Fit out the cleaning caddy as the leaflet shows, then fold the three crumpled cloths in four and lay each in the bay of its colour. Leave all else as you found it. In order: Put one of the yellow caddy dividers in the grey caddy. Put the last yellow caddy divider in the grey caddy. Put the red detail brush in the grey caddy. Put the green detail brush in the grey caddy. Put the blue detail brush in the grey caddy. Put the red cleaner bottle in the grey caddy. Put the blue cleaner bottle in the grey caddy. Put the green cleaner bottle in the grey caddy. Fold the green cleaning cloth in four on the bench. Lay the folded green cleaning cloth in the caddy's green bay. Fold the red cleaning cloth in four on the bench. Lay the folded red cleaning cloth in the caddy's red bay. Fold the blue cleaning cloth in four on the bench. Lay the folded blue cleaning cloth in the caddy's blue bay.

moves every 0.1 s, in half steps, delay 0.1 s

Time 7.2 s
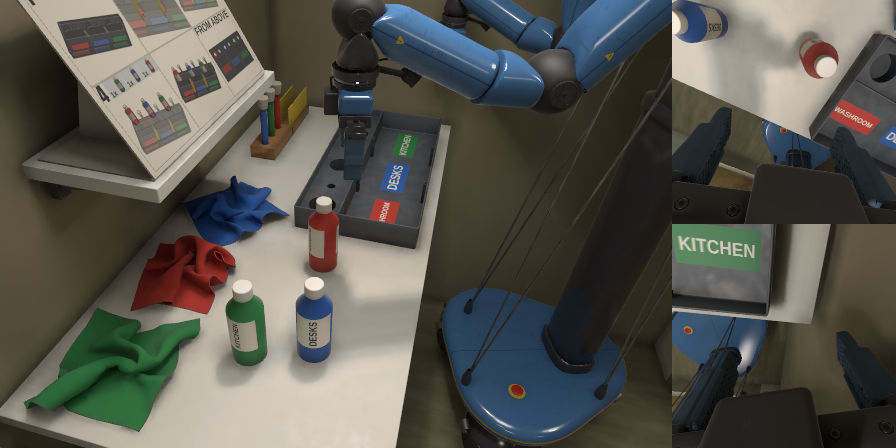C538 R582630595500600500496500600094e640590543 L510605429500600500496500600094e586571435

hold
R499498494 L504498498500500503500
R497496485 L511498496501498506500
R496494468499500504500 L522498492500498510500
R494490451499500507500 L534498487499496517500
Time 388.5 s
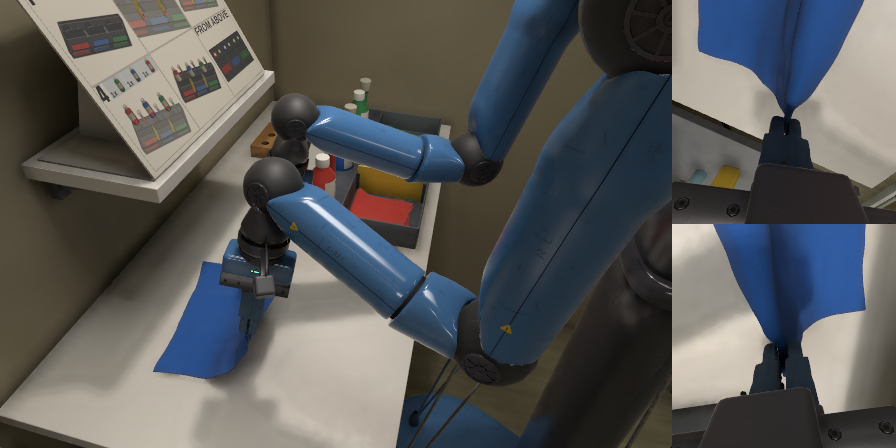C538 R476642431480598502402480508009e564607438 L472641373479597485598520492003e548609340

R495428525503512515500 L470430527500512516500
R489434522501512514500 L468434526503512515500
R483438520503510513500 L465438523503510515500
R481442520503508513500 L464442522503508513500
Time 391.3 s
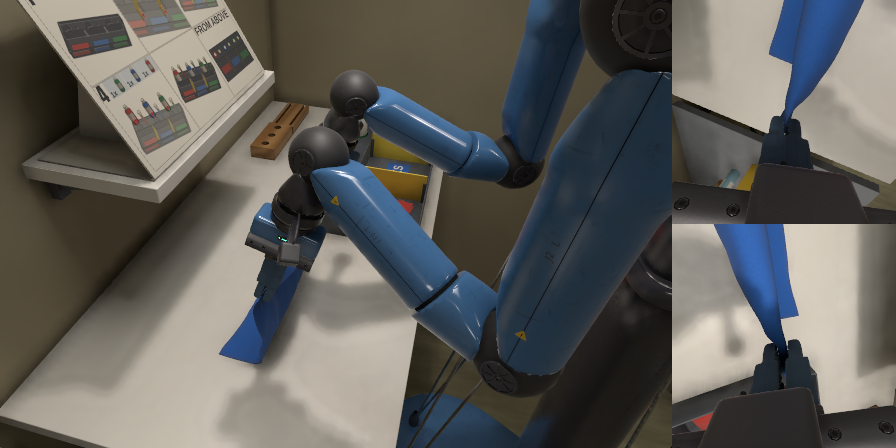C538 R494634435471595507408470523009e582609440 L479634378467594490593530477003e554609337

R550552487497500487500 L549554488499500489500
R550554487496500489500 L550554487497500487500
R549554488496500489500 L550554487497500487500
R549554488496500489500 L549554488498502490500
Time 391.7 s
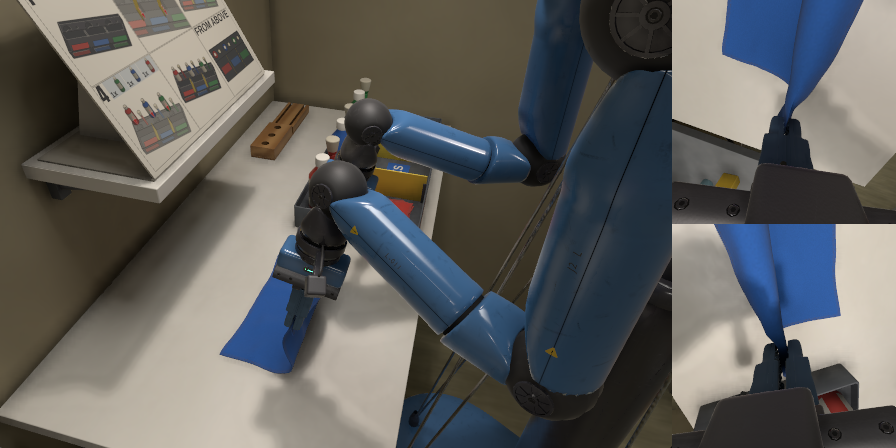C538 R504646432479598505405478524009e592609441 L490646375475596488595522477003e561609330

R549552488498500490500 L549552488498502490500
R547550490498500490500 L546550489497500487500
R543548489496500489500 L543548489497500487500
R539546491496500489500 L539546491498500490500
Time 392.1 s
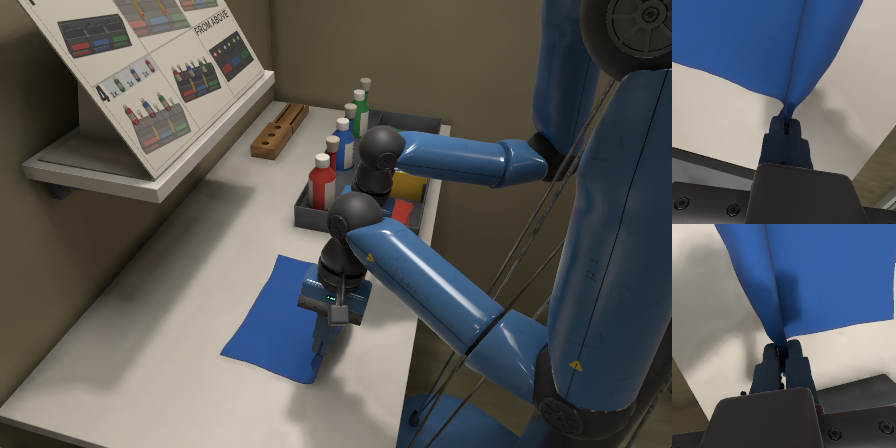C538 R515658430487599503404486524009e600607443 L500657372483598486596513476003e566608325

R538544492499500489500 L536544491498500490500
R536542491498500490500 L535542490499500489500
R533540491498500490500 L533540491499500489500
R529536493496500492500 L530536491498500490500
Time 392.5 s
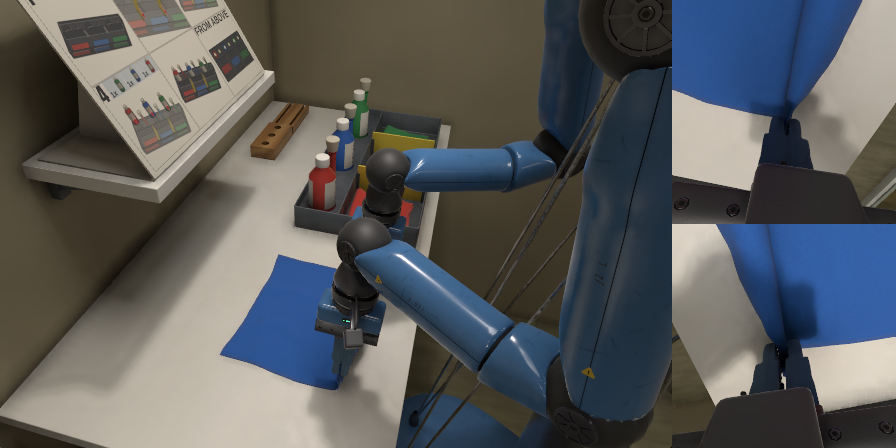C538 R523668428495600501403495525009e604606444 L508667370491598485597505476003e569607322

R525532495498500493500 L524532494498500493500
R518526497499500494500 L517526496
R511518496 L513518497500500497500
R507512498498500499500 L508512499500500497500
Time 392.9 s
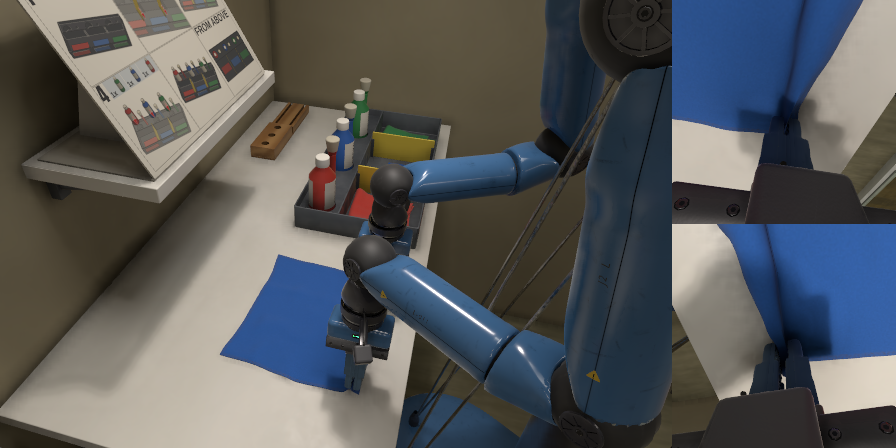C538 R528674427499600500403499525009e605606445 L513674369495598483597501476003e570607320

R506508499 L504508498
hold
hold
hold
R503506500501500498504 L504506498498500499510
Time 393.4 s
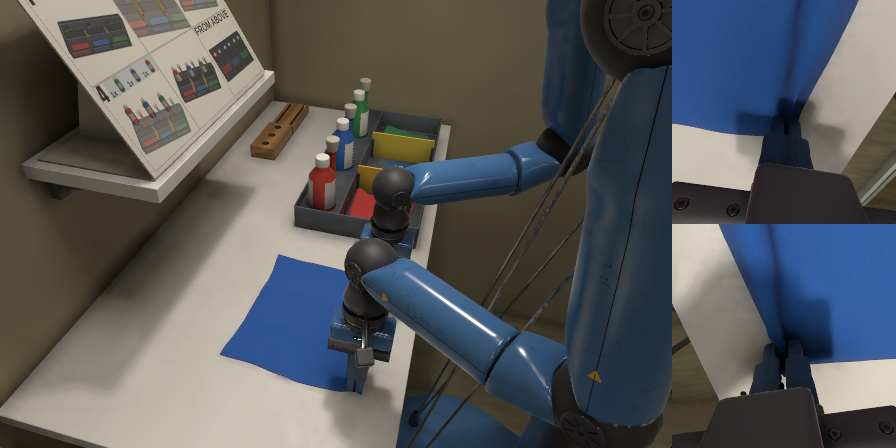C538 R528675426499600500403499525009e605606445 L514674369495599484597501476003e570607320

R504506501501500498508 L504506498498500499513
R506504499 L505506497
R508504499498500499516 L507504498500500497521
R508504499 L507504498
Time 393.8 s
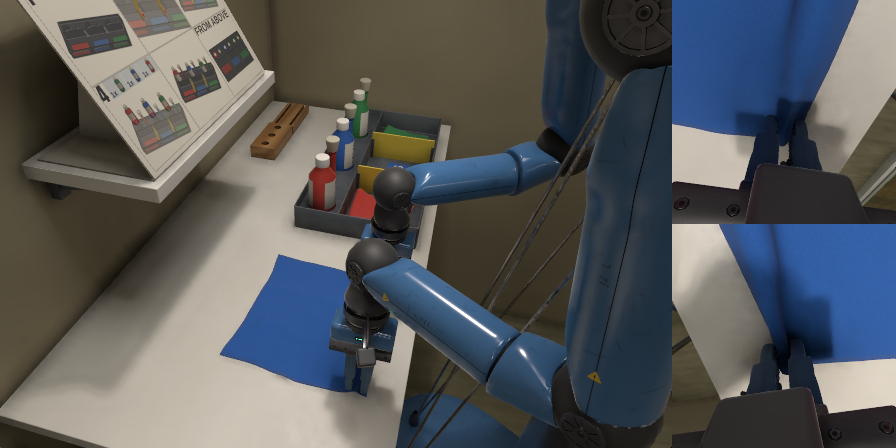C538 R529675426500600500403500525021e606606446 L515675369496598483597500476021e570607320

R506504499498500499507 L504504498500500500508
R506504499 L505502497
R504504498500500500508 L505502497500500500509
R507504498 L505502497
